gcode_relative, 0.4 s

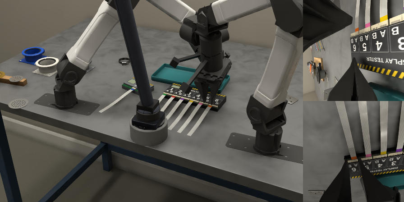R 163 -113 45, 26 -3 -97, 11 99 0, 20. L 239 -109 38, -52 -68 -52, 31 42 -85, 0. Camera -841 -388 647, 79 35 -50, 40 -92 -2

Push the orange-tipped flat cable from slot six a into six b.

T1 G91 G1 X0.2 Y-0.6 Z-10.9 A-0.3 B0.2 C-0.2 S20.3
T2 G91 G1 X0.2 Y-1.1 Z-10.9 A-0.9 B0.0 C-0.1 S0.0
